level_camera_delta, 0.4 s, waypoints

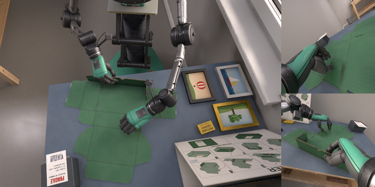R -125 750 400, 50 86 -11, -1 -12 -99, 0, tips 19 39 122, 21 50 124, 8 49 124, -12 47 120, -27 49 110. L -60 771 189, -38 90 -19, 80 43 43, 24, tips 15 -27 124, 21 -66 126, 4 -66 125, -12 -67 122, -28 -69 109. Base. Camera 1626, 0 92 40, 100 0 0

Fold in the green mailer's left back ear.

R500511500502500501500t503536478i498478487m497489494r501497499l500500500 L504474498500505501501t500500500r500499500l500500500 B500500500
